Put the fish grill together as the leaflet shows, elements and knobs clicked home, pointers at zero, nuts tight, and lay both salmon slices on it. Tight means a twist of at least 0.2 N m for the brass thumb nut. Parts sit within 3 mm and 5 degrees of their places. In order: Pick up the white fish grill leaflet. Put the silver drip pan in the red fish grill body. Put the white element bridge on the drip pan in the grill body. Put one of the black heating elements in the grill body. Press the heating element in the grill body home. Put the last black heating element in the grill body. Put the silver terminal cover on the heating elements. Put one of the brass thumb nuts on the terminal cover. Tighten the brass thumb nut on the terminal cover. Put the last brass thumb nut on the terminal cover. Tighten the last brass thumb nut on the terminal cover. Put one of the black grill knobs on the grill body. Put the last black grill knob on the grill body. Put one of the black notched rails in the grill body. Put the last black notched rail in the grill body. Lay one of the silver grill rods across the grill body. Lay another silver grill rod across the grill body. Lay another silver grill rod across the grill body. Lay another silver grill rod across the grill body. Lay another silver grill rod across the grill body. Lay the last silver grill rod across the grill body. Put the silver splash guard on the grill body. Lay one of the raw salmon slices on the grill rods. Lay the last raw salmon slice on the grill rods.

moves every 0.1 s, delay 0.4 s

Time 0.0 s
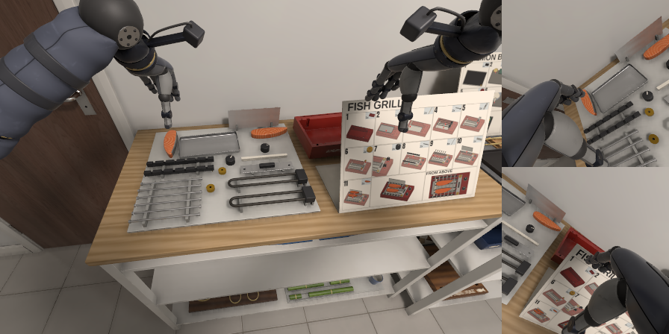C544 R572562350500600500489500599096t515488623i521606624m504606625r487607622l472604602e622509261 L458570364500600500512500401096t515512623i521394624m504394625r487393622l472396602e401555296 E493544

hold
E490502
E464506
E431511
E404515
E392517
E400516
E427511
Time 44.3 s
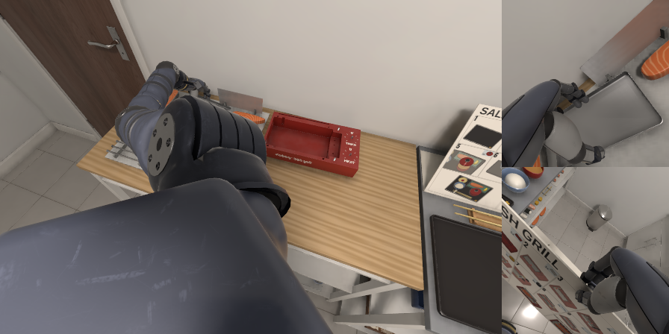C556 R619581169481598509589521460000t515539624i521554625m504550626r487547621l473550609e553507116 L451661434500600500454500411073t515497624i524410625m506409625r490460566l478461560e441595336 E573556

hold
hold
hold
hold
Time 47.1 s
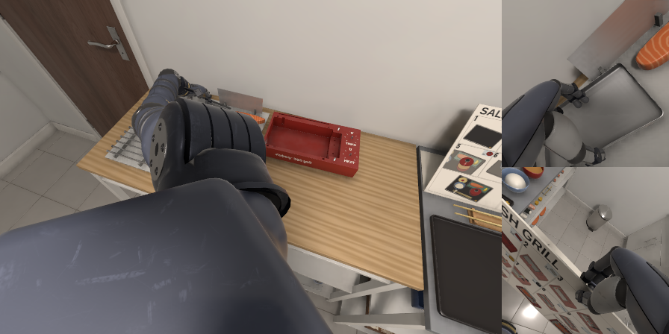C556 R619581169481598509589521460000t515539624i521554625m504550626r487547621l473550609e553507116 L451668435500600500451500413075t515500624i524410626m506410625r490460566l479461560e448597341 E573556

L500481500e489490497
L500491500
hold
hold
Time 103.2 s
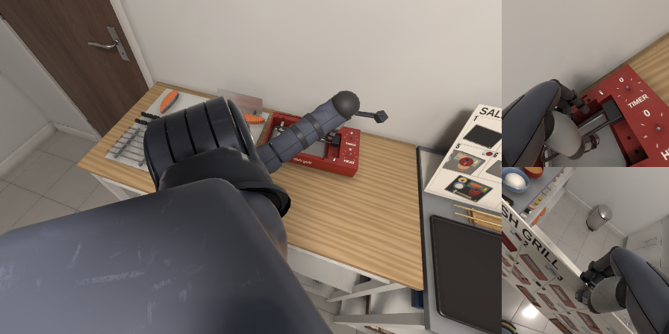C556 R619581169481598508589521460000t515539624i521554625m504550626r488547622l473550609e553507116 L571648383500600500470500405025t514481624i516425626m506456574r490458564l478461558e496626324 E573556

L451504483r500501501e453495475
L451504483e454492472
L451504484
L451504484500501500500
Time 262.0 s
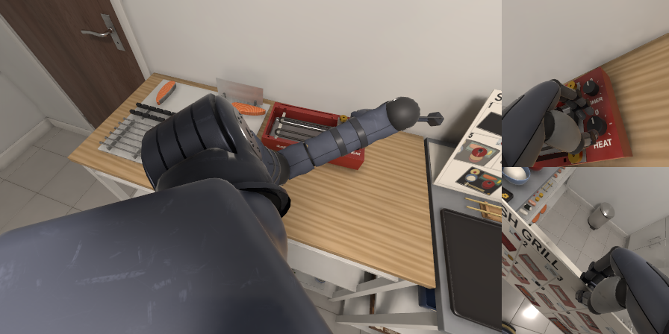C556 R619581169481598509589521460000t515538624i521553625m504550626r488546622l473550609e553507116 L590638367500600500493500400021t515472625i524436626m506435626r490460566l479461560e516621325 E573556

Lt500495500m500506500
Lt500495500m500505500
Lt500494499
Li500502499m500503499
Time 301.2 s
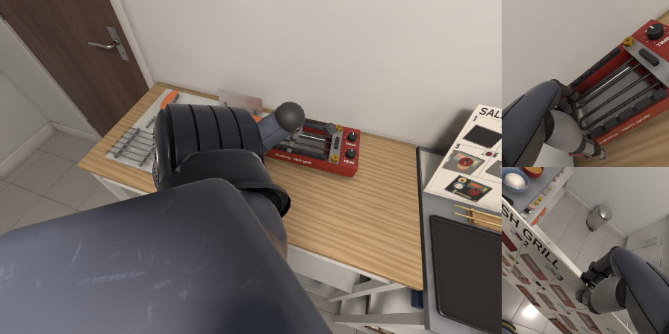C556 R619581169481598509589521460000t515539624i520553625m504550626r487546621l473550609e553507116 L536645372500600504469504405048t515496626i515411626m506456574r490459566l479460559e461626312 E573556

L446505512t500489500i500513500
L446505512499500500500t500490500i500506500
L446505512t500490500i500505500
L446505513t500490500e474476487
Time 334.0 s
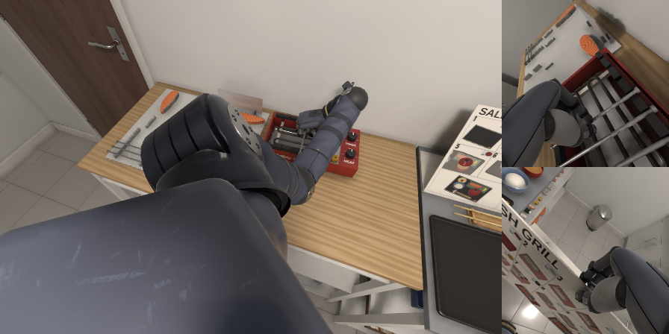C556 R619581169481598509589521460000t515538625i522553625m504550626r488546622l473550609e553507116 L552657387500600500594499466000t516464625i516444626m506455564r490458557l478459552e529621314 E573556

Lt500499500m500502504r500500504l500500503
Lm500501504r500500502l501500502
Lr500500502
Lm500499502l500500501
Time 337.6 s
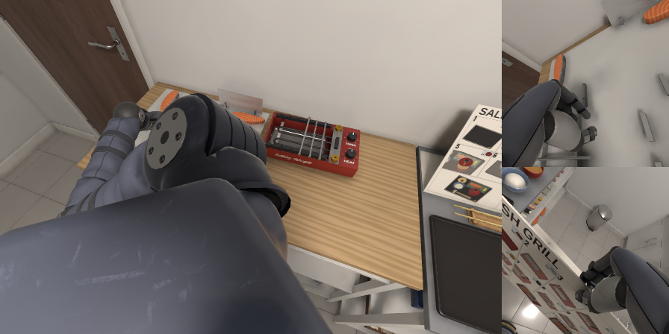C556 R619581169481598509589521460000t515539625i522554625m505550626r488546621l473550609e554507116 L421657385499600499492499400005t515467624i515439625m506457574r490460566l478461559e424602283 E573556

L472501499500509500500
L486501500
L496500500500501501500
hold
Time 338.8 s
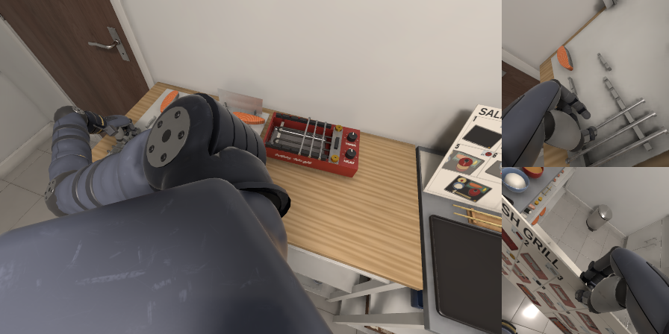C556 R619582169481598509589521460000t515539625i522554625m505550626r488546621l473550609e554507116 L394663384500600500466500406005t515467624i515439625m506457574r490460566l478461559e424600298 E573556

Lt500495500i501505500
L499501500t500496500i500505500
Lt500496500i500505500
Lt500499500i500501500
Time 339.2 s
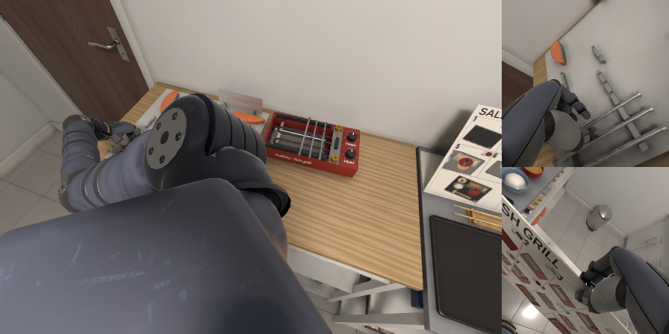C556 R619582169481598509589521460000t515539625i522554625m505550626r488546621l473550609e553507116 L394669384500600500466500406004t515467624i515439625m506457574r490460566l478461559e425601300 E573556

Lt501496498i501505498m500500499
Lt501493497i502507497m500500497r500500497l501500497
Li501507497
L500499500t500493498i501508498m500500497r500500497
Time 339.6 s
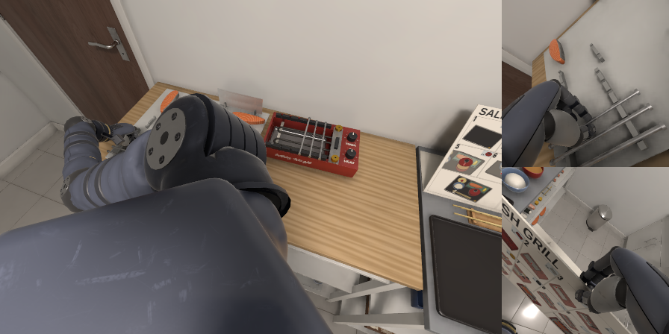C556 R619582169481598509589521460000t515539625i522554625m505550626r488546621l473550609e553507116 L394670384500600500466500406000t515462625i516444626m506457574r490460566l478461559e425601300 E573556

L500495500m500500497r500500497l500500498
L500491500m500500497l500500498
L500485500m500500497r500500497l500500498
L502480500500499500500m500500497l500499498
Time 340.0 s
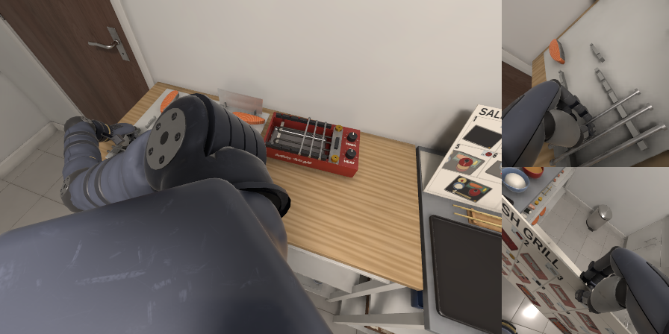C556 R619582169481598509589521460000t515539625i522554625m505550626r488546621l473550609e554507116 L394670384500600500466500406000t515461624i517445625m506457572r490460563l479461557e426601300 E573556

L513476500500496500500
L527476501500492500500t501492498m500499498r500499498l500499499e499504475
L540483502500488500500e508514474
L549491503500485499500e513518477
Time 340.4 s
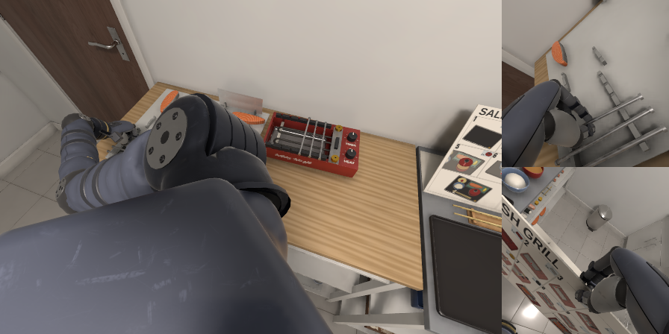C556 R619582169481598509589521460000t515539625i522554625m505550626r488546621l473550609e554507116 L394666384500600500466500406000t515462624i516445626m507457568r490460560l479460555e424600298 E573556

L554496503500484499500i501507497m500500499r499498499l500499499e514518481
L555497503500483500500e517520487
L554497503500483500500e521523493
L553496503500483499500e520521499
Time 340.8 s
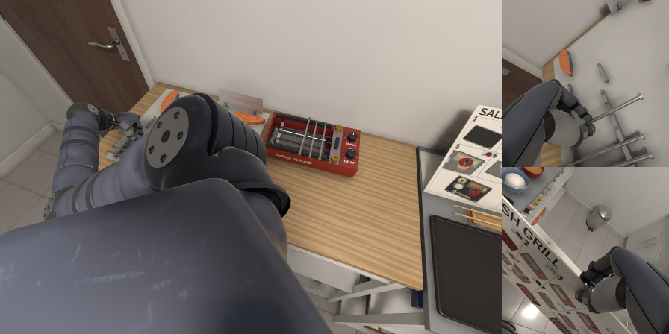C556 R619581169481598508589521460000t515539625i522554625m505550626r488546621l473550609e554507116 L405657384499600500477500403000t515462624i516445626m507456565r490459558l478459553e425602288 E573556

L553496503500483499500e522521505
L553496503500484500500e529524509
L553496503499484500500e534526513
L553497503499483500500e537525517
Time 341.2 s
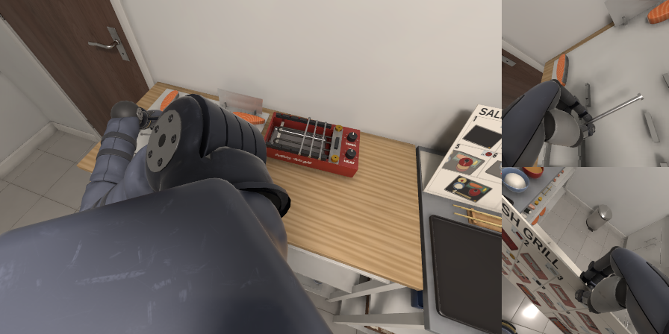C556 R619581169481598508589521460000t515539625i522554625m505550626r488546621l473550609e554507116 L429655385499600500502500400000t515461624i516445625m507456565r490457557l478458552e432611282 E573556

L553497503500483500500e539522519
L553496503500484500500
L553496503500484500500
L553496503499483500500
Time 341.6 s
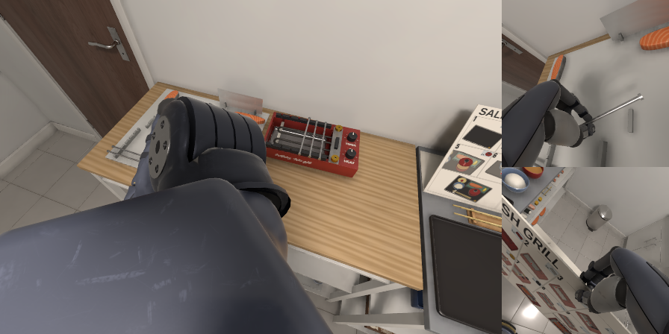C556 R619581169481598508589521460000t515539625i522554625m505550626r488546621l473550609e554507116 L452654386500600500527500404000t515461624i516445625m507456565r490457557l478458552e445622285 E573556

L553496503499483500500
L553496503500484500500e545506524
L553496503500484500500e545502523
L552496502499484500500
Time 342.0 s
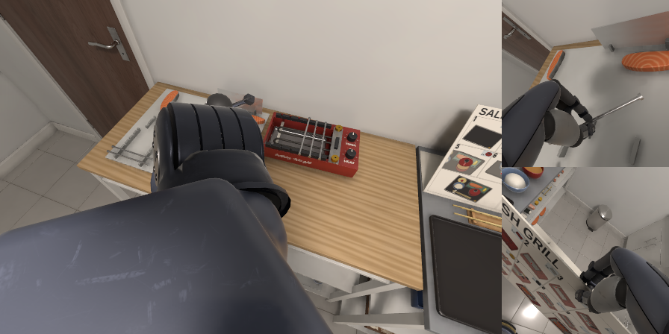C556 R619582169481598509589521460000t515539625i522554625m505550626r488546621l473550609e554507116 L479652388500600500554500416000t515461624i516445625m507456565r490457557l478458552e469632297 E573556

L553496502499484500500e556495518
L553496503500484500500e557492515
L554496503500484500500e554487515
L553497502500484500500t502493498e551483515
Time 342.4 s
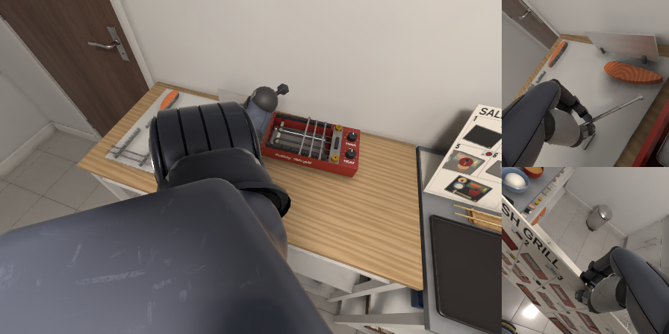C556 R619581169481598509589521460000t515539625i522554625m505550626r488546621l473550609e553507116 L500650389500600500571500430000t515461624i516445625m507456565r490457557l478458552e484633304 E573556

L551499502500484500500e548480514
L547503502500486500500
L531510502500491500500
L514516501499495499500
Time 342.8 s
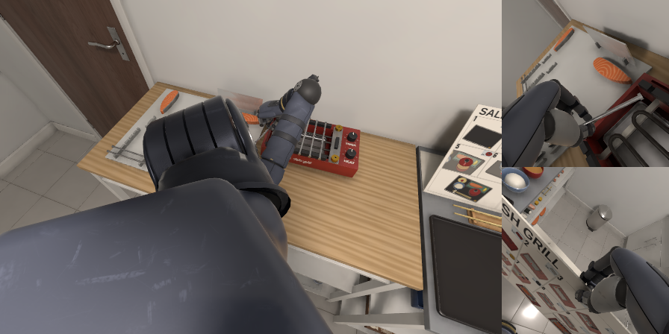C556 R619581169481598509589521460000t515539625i522554625m505550626r488546621l473550609e553507116 L523649390500600500586500450000t515461624i516445625m507456565r490457557l478458552e508630311 E573556

L504512500
hold
hold
hold
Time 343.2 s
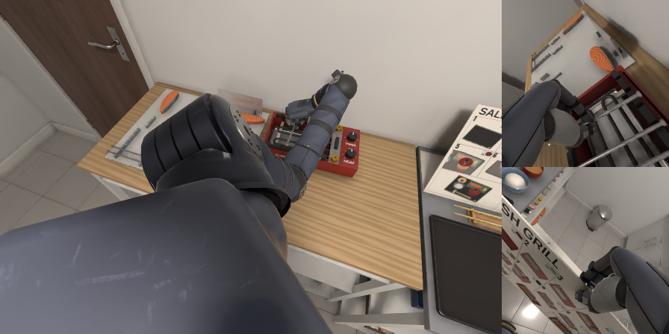C556 R619582169481598509589521460000t515539625i522554625m505550626r488546621l473550609e553507116 L543651391499600500595501469000t515461624i516445625m507456565r490457557l478458552e526621316 E573556

L500502499500498500500
L500505499500496500500
L500506500500497500500
L500506500499498500500
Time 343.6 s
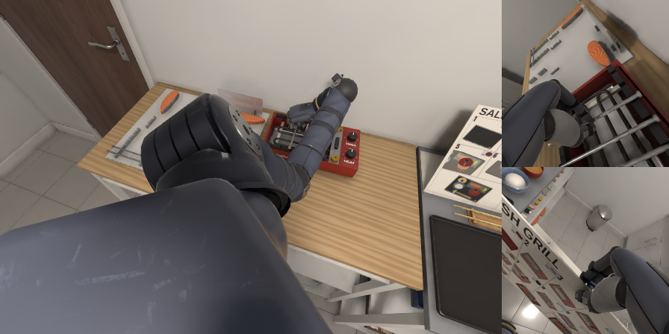C556 R619581169481598509589521460000t515539625i522554625m505550626r488546621l473550609e554507116 L544653391500600499595500470000t515461624i516445625m507456565r490457557l478458552e527621316 E573556

L500506500
L499505501500499500500
L499503500
hold
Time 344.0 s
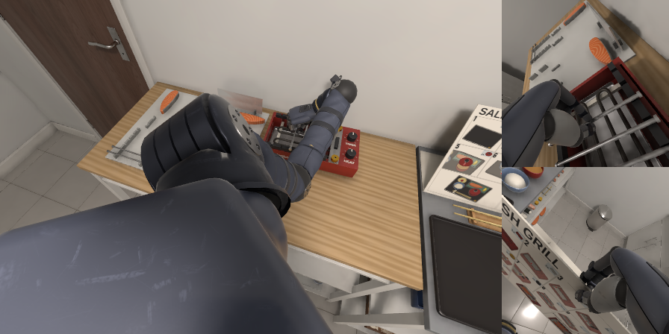C556 R619581169481598509589521460000t515539625i522554625m505550626r488546621l473550609e553507116 L544655390500600499597500474000t515461624i516445625m507456565r490457557l478458552e527621316 E573556

L500500500
hold
hold
Lt501496499i501504499
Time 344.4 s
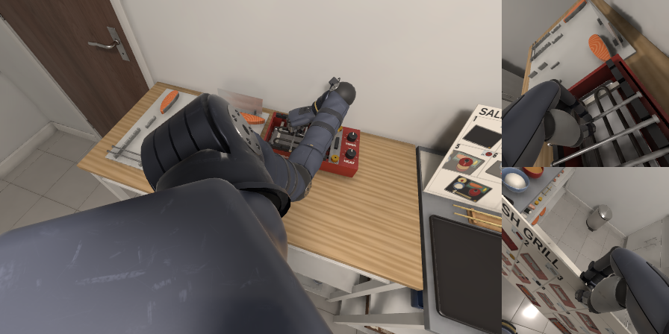C556 R619581169481598509589521460000t515539625i522554625m505550626r488546621l473550609e553507116 L544657390500600499597500475000t515461624i516445625m507456565r490457557l478458552e527621316 E573556

L500499500t500499500i500501500
Lt500501500i500499500
Lt500503500i499498500
Lt500504500i499497500
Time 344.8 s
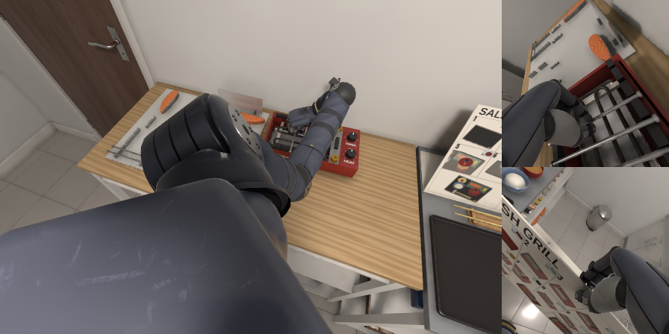C556 R619581169481598509589521460000t515539625i522554625m505550626r488546621l473550609e553507116 L544657390500600499597500475000t515461624i516445625m507456565r490457557l478458552e527621316 E573556

Lt500504500i499496500
Lm500500501
Lm500499503r500502503l500502503
Lm500499504r500501503l500501503
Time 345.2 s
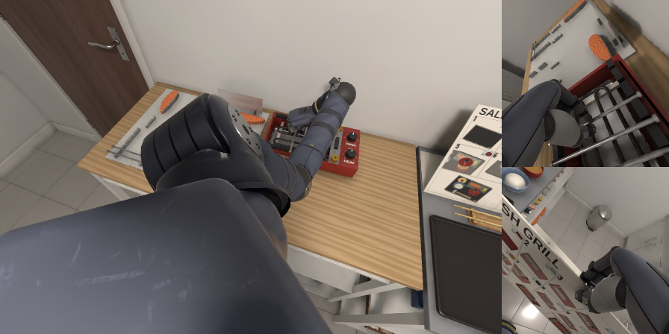C556 R619581169481598509589521460000t515539625i522554625m505550626r488546621l473550609e553507116 L544657390500600499597500475000t515464625i516443626m507456565r490457557l478458552e527621316 E573556

Lm500499504r501503504l501502505
Lm500503505r501502504l501501504
Lm500502505l501501504
Lr500500502l500500502
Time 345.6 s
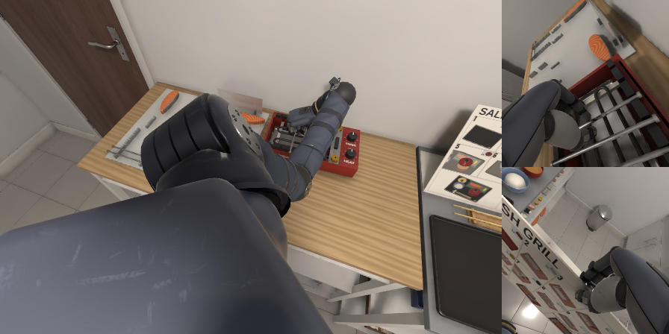C556 R619581169481598509589521460000t515539625i522554625m505550626r488546621l473550609e553507116 L544657390500600499597500475005t515467625i515439626m507455567r490459559l478459554e527621316 E573556

L499499500r500500502
L499495500m499500501l500500501
L498491500500501500500
L493487501500502500500r499499501
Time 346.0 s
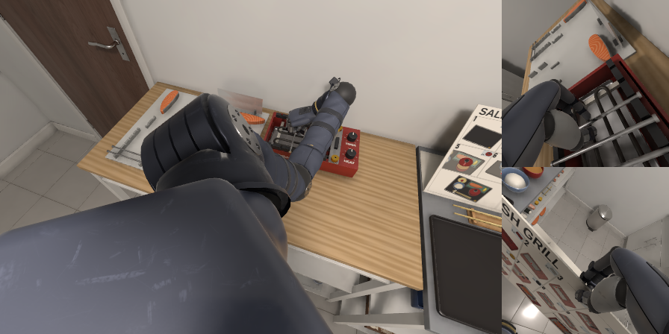C556 R619581169481598509589521460000t515539625i522554625m505550626r488546621l473550609e553507116 L544657390500600499597500475004t515467625i515439626m507457572r491461563l479461558e527621316 E573556

L484486501500504500500
L470492502500509500500
L457499503500513500500
L449501504500516500500
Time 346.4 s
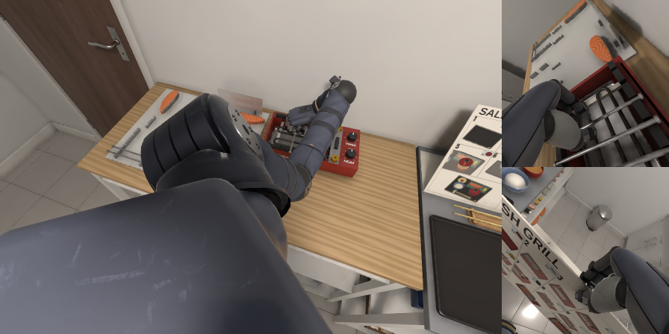C556 R619581169481598509589521460000t515539625i522554625m505550626r488546621l473550609e553507116 L544655390500600499597500475004t515467625i515439626m506457574r491461565l478461560e527621316 E573556

L446502503500517500500e449518489
L444503502501517500500e447514487
L444503501501517500500e448510485
L445503500500517500500e449507484
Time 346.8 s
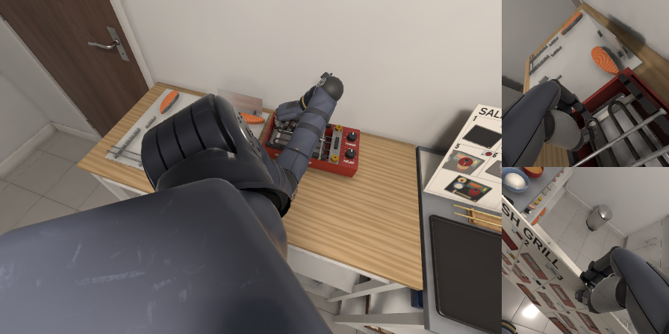C556 R619582169481598509589521460000t515539625i522554625m505550626r488546621l473550609e553507116 L531652391500600499593500463004t515467625i515439626m506457574r490460566l478461560e517626314 E573556

L445503500500517500500e450503483
L444502499500517500500e451500480
L444502498500517500500e451496479
L445503497500517500500e452493478
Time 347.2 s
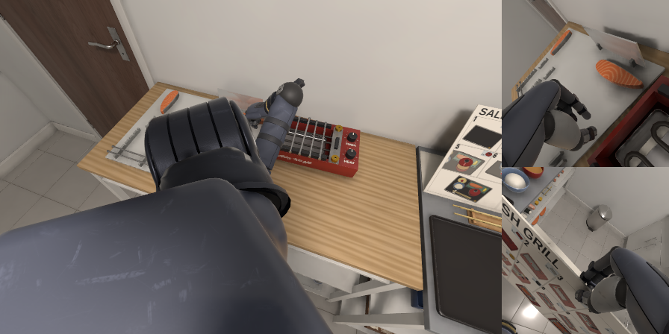C556 R619581169481598509589521460000t515539625i522554625m505550626r488546621l473550609e554507116 L507653392500600499580500440004t515467625i515439626m506457574r490460566l478461560e495633309 E573556

L445503496501517499500e453489477
L445503495501517499500
L445503495500517500500
L445503494500517500500
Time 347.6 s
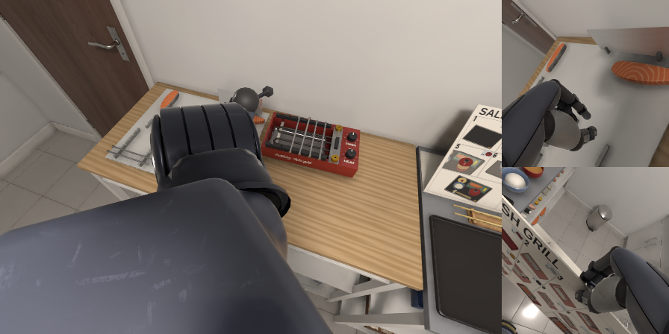C556 R619581169481598509589521460000t515539625i522554625m505550626r488546621l473550609e553507116 L483654392500600499561499421004t515467625i515439626m506457574r490460566l478461560e473632300 E573556

L445503493501517499500
L445503492501517499500
L445503492500517500500
L445503491500517500500
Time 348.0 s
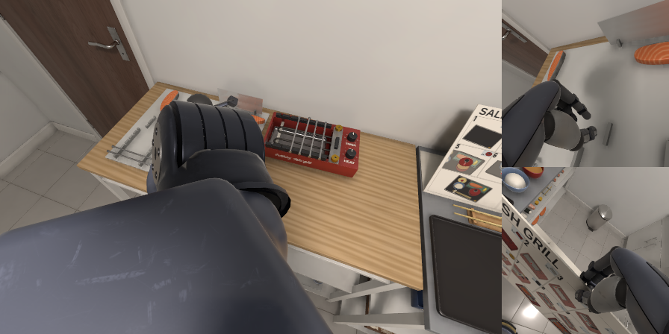C556 R619581169481598509589521460000t515539625i522554625m505550626r488546621l473550609e553507116 L459655390500600499538499407004t515467625i515439626m506457574r490460566l478461560e453626291 E573556

L445503491500517499500
Rt499516494i499490496 L446502490501517499500
L446502489501517500500e484480505
L447503489500517500500e489485512
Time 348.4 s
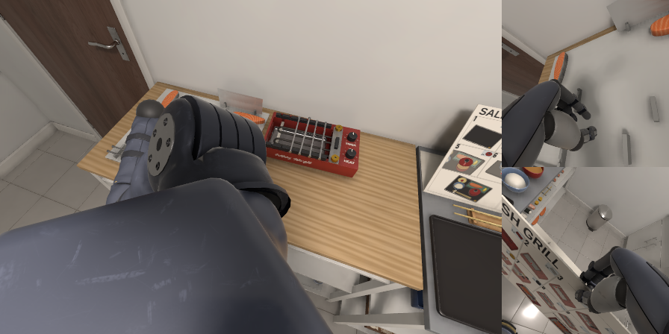C556 R619581169481598509589521460000t515539625i522554625m505550626r488546621l473550609e553507116 L434656387500600499512499401004t515467625i515439626m506457574r490460566l478461560e436614283 E573556

L451502490500516500500
L461502491501513500500
L473502493501509500500
L486501496500505501500
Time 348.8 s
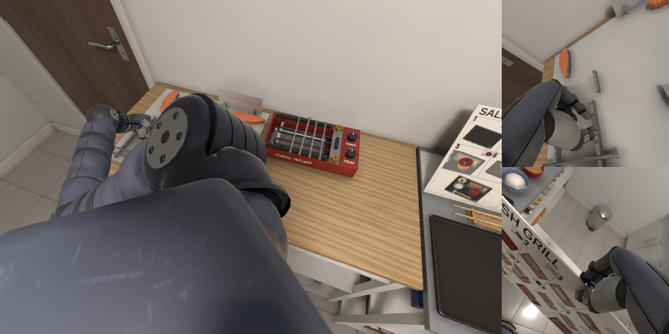C556 R619581169481598509589521460000t515539625i522554625m505550626r488546621l473550609e554507116 L407658381500600500483500401004t515467625i515439626m506457574r490460566l478461560e424601285 E573556

hold
hold
hold
L499510500
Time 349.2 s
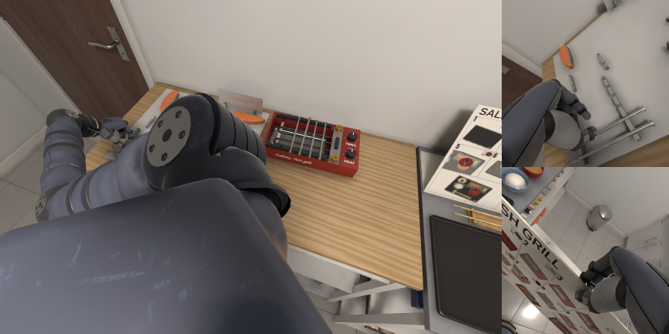C556 R619581169481598509589521460000t515539625i522554625m505550626r488546621l473550609e554507116 L392658378501600500467501406004t515467625i515439626m506457574r490460566l478461560e422598290 E573556

L499519500
L500521501
L501520502
L500517501
